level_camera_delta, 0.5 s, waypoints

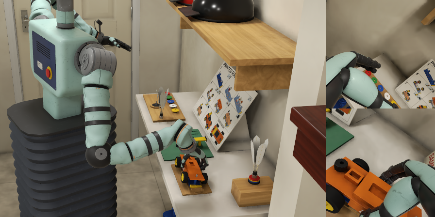R 139 896 1422, -21 95 23, 97 17 18, 55, tips 13 4 105, 17 72 106, 3 72 105. L -169 641 2087, 80 26 -54, -45 -34 -83, 81, tips 13 10 103, 18 -89 104, 3 -89 105. Base. Camera 1747, 1 42 91, 100 -3 0

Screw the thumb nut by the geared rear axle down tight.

R501500500500500500481t500512499i500492499m500494499 L500500500
